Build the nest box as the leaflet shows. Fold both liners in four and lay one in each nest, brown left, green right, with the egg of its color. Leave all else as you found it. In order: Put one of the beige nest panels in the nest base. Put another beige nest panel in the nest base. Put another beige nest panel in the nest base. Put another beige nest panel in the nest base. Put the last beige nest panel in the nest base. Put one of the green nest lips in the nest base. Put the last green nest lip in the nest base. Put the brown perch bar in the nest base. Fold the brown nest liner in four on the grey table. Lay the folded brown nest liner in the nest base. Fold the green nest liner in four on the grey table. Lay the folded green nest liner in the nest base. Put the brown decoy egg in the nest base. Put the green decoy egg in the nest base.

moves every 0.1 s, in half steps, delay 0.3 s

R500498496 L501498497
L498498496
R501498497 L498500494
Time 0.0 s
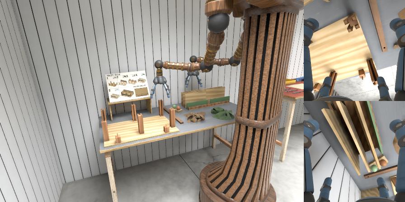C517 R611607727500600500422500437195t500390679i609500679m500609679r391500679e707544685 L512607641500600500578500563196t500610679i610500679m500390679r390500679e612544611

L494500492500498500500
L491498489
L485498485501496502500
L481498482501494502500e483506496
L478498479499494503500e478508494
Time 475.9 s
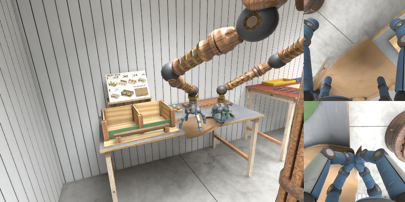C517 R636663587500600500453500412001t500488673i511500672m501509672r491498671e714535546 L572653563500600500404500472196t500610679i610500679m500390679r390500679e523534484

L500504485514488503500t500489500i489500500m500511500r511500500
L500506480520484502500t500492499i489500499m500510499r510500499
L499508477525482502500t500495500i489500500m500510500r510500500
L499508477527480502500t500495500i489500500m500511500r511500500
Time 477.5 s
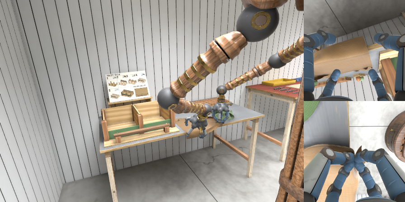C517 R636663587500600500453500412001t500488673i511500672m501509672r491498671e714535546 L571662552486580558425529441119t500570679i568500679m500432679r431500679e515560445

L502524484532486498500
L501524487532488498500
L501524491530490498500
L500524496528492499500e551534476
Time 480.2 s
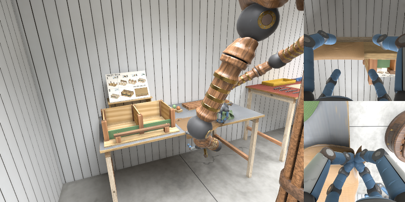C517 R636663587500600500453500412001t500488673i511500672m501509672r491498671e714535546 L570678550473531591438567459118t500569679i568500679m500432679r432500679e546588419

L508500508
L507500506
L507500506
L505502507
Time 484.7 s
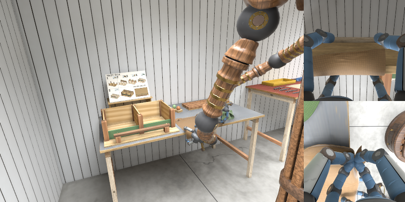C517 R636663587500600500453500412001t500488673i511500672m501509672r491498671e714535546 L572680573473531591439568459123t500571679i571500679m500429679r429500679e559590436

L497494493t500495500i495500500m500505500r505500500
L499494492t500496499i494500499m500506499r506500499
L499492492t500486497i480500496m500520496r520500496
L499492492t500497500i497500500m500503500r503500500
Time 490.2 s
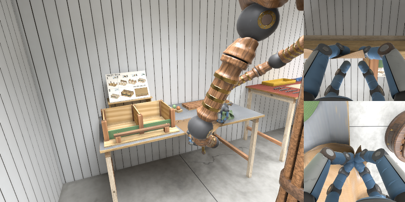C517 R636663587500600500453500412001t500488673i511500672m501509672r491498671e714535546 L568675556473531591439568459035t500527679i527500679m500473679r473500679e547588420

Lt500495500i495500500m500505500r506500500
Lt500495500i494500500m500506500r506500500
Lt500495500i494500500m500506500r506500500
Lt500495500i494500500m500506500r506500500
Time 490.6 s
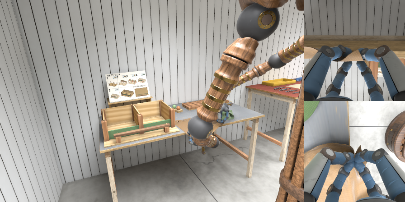C517 R636663587500600500453500412001t500488673i511500672m501509672r491498671e714535546 L568675556473531591439568459021t500520679i521500679m500480679r480500679e547588420

Lt500495500i494500499m500506499r507500499
Lt500495500i494500499m500507499r507500499
Lt500494499i493500499m500507499r508500498
Lt500493499i493499499m501508499r506501499
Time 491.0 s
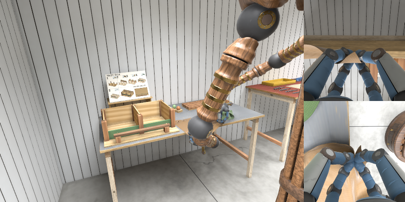C517 R636663587500600500453500412001t500488673i511500672m501509672r491498671e714535546 L568675556473531591439568459009t500514679i515500680m500486680r486500680e547588420

Lt500492499i491499500m501509500r504501498
Lt500491498i489498499m501508499
Lt500494497i488498497m501508496r508502496
Lt500482489i471498484m501529485r529502486
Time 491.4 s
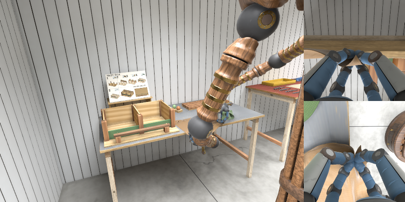C517 R636663587500600500453500412001t500488673i511500672m501509672r491498671e714535546 L568675556473531591439568459005t500512681i513502682m499488682r487498682e547588420

Lt500471480i455498468m502547469r546503471
Lt500463472i445498454m502557456r554503457
Lm501556455r554502456
hold
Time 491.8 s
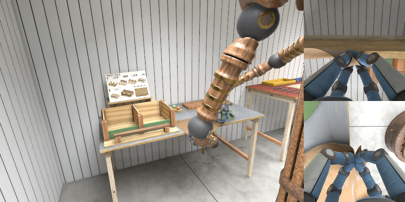C517 R636663587500600500453500412001t500488673i511500672m501509672r491498671e714535546 L568675556473531591439568459001t500510681i511502684m499489684r487498683e547588420

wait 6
L499496498
R501496497 L499494498
R501490497 L500488500498498501500
R503484497503500501500 L501480502
R506480498504500500500 L501472502497500499500
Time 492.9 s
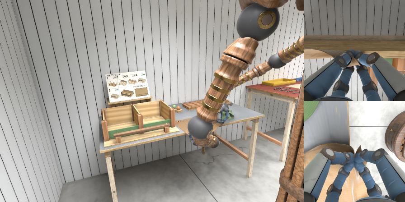C517 R636663587500600500453500412001t500488673i511500672m501509672r491498671e714535546 L568674556473531591439567459000t500510681i511503684m499491683r488498683e547588420

R506476498504502500500 L500468504496500500500
R504470498505502502500 L498466505496500500500e488496492
R502464499505500502500 L498464505497500499500e488496492
R503458501507500501500 L500464504497500499500e485494495
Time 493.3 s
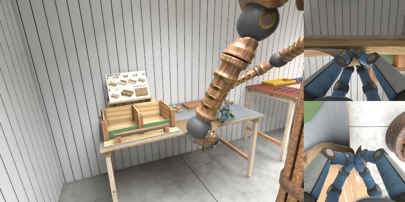C517 R637660587499600502453502412001t500488673i511500672m501509672r491498671e716533547 L568670557473533590439567457000t500510681i511503684m499491683r488498683e545588418

R503452503508500503500 L498462505495500498500e484492498
R504448505508500503500 L497454508493500499500
R502444506510500502500 L498446512492500497500
R500442506510500502500e517462510 L500440515490500496500
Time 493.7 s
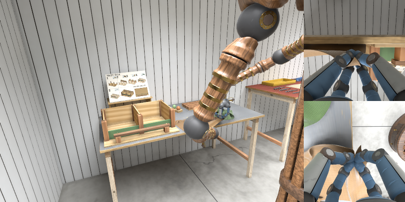C517 R637651587498600507452505412001t500488673i511500672m501509672r491498671e721529548 L568663558473536589440566455000t500510681i511503684m499491683r488498683e542586416

R503442507508500503500 L494434518488500497500
R503442507508500503500 L497430519485500495500
R502442506510500502500 L495430519485500495500
R500442506510500502500 L497430519485500495500
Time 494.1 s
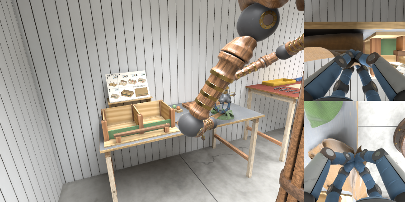C517 R637639589495599514452511413001t500488673i511500672m501509672r491498671e727521550 L567651561474544586441563450000t500510681i511502684m499491684r488498683e536583417

R500442504507500501500 L496430517488500497500
R502442504507500501500e515464505 L496430517488500497500
R504440505510500502500e517462504 L498430516488500497500
R503442503510500502500 L499430513488500497500
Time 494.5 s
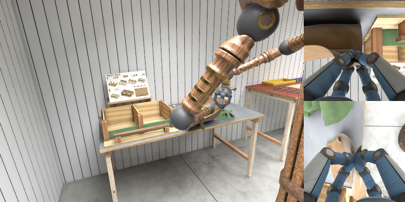C517 R637627591493598521452515414001t500488673i511500672m501509672r491498671e733514551 L566636565475554580443559443000t500510681i511502684m499490684r488498683e528577423

R503442501507500501500 L498430512490500496500e475468543
R503442501507500501500 L499430509490500496500
R503442501508500503500 L499430507490500498500
R503442501508500503500 L499428507490500498500
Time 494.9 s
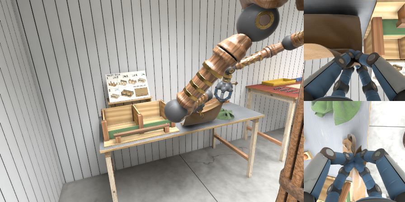C517 R638614593492596527452520415001t500488673i511500672m501509672r491498671e737506552 L566622568477562575445555437000t500510681i510502684m499490684r488498683e522571430

R503440501507500501500 L501428508492500497500
R503442501507500501500e507466501 L499430509492500497500
R501442502508500503500e509462501 L499430507490498498500
R501444502508500503500e508470499 L499430507490498498500t500464473e486460549
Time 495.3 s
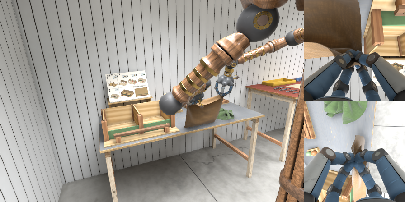C517 R638601593490594533451524416001t500488673i511500672m501509672r491498671e741499551 L566606570479568570446551433000t500510681i510502684m499490684r488498683e517565438

R503448501507500501500 L500432506490500498500
R503456501504500500500 L499440507493500499500
R502468499503500501500 L500454504495500498500
R501480497503500501500 L501470502
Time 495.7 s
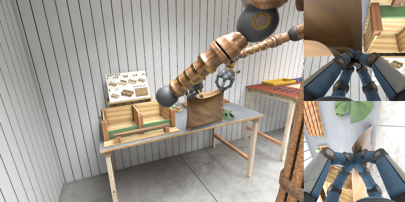C517 R638589595488592538451528418001t500488673i511500672m501509672r491498671e744492551 L566592572480574565448548430000t500510681i510502684m499490684r488498683e514558447

R501490497 L499484498498500501500
R499496498
L499498498
hold
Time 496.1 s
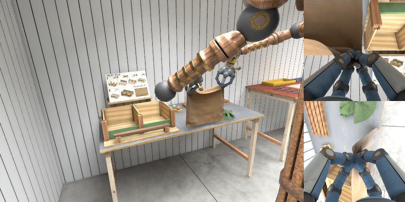C517 R639583595488591540451530418001t500488673i511500672m501509672r491498671e746488550 L566583573481576562448546428000t500510681i510502684m499490684r488498683e512553452

L501498497
hold
hold
hold
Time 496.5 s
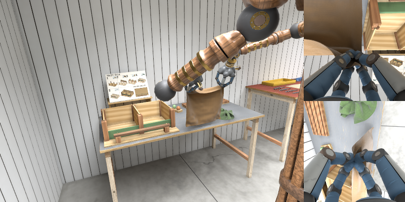C517 R639583595488591540451530418001t500488673i511500672m501509672r491498671e746488550 L565583573481576562448545428000t500510681i510502684m499490684r488498683e512552453

R498496496 L501500497
hold
hold
hold
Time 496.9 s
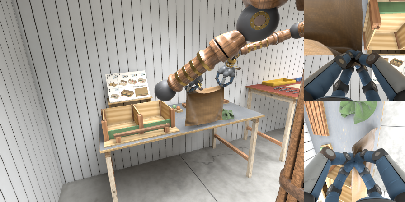C517 R639583595488591540451530418001t500488673i511500672m501509672r491498671e746488550 L565583573481576562448545428000t500510681i510502684m499490684r488498683e512552453

hold
hold
hold
hold
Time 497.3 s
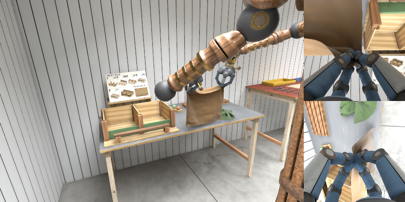C517 R638583595488591540451530418001t500488673i511500672m501509672r491498671e745488550 L566583573481576562448545428000t500510681i510502684m499490684r488498683e512552453

hold
hold
hold
hold
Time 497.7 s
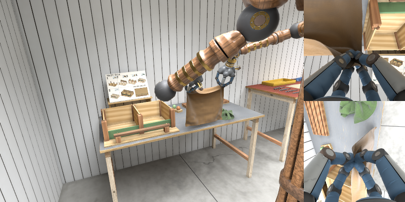C517 R638583595488591540451530418001t500488673i511500672m501509672r491498671e745488550 L566583573481576562448545428000t500510681i510502684m499490684r488498683e512552453

hold
hold
R502500495 L502498495
R502500490 L502498490
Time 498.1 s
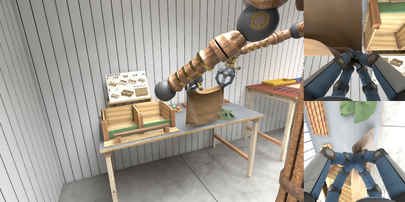C517 R638583595488591540451530418001t500488673i511500672m501509672r491498671e745488550 L566583573481576562448545428000t500510681i510502684m499490684r488498683e512552453

R506500482 L505500481
R510502472 L507500471
R512504462 L510500461e496506484
R513506460 L513502458e497506482
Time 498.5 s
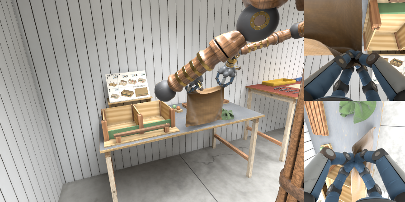C517 R639583594488591540451530418001t500488673i511500672m501509672r491498671e746488550 L566583572481576562448545428000t500510681i510502684m499490684r488498683e512552453

R513508460 L511504459e499508481
R511512460 L510508461
R509518470 L508516468
R505524481 L506522478
